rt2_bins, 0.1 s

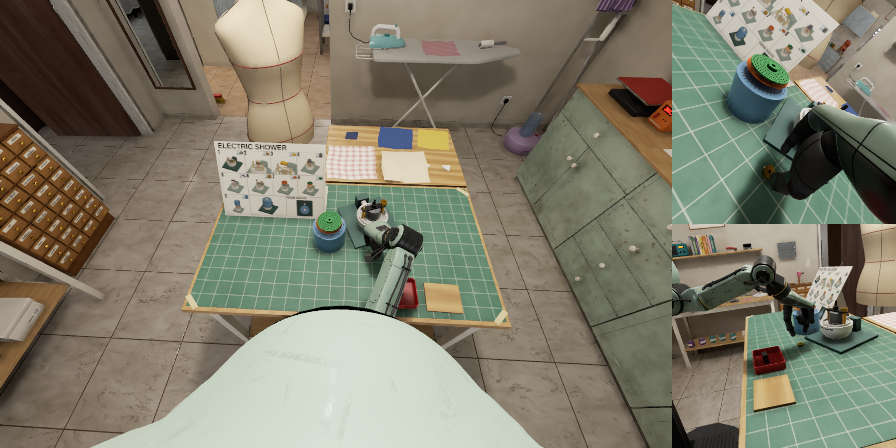R 584 -100 928, -1 0 -100, 93 36 -1, 21, tips 19 28 148, 20 84 150, 8 52 89, -13 48 80. Camera 102 3 1750, 58 3 -81, 5 -100 0

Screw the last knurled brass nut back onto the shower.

0 128 128 128 128 128 129 209 128 128 128 128 128 128 128 128 128 128 128 128
